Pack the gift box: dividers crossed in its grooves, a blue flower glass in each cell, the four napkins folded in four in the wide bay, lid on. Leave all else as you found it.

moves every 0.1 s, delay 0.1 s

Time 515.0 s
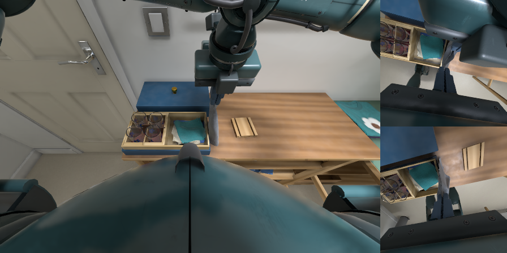C554 R522566325500598479600500500001e589518302 L518562309500598521600500500002e442502301 E500554

R486508501 L486506499
R487508501 L487507499
R486508501 L486507500
R486508501500500500500 L486507500
R487508501 L487507499
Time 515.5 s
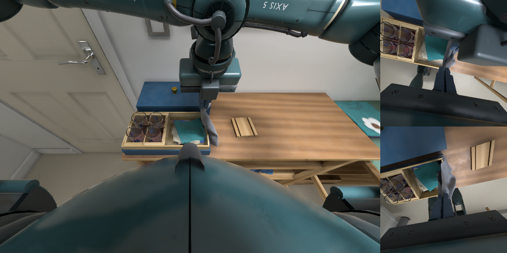C554 R515570325500598479600500500001e583520305 L510565308500598521600500500002e435504302 E500554

R488508500 L488507499
R488508500 L488507499
R488508501 L488506500
R488507501 L488506500
R488507501 L489506499e490501498
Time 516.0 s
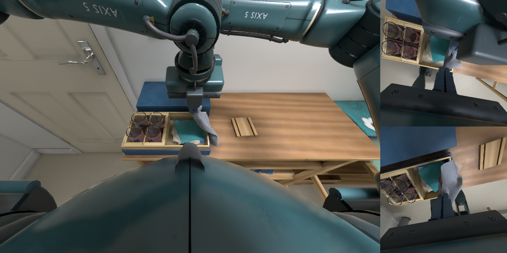C554 R508575325500598479600500500001e577522307 L504569308500598521600500500002e429506302 E500554

R489507500 L489505499e491499497
R491506500 L490504500
R492505501 L492504500
R492505501 L493504500
L495502500
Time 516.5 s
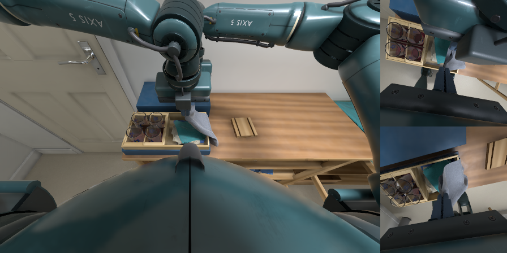C554 R502578325500598479600500500001e572524308 L498572308500598521600500500002e424507301 E500554

L498501499
R500500500
hold
hold
hold
hold
